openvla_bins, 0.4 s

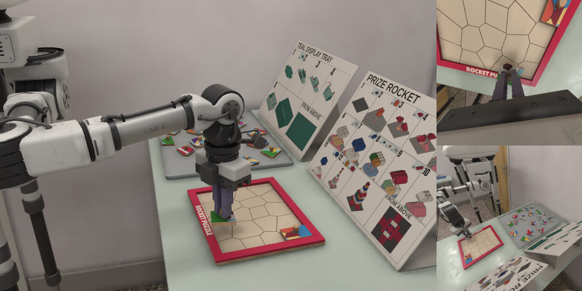R 10 130 841, 1 91 41, 68 29 -67, 11. Base. Camera 526, -2 -91 -41

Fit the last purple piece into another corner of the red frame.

138 143 104 127 100 115 0 128 128 128
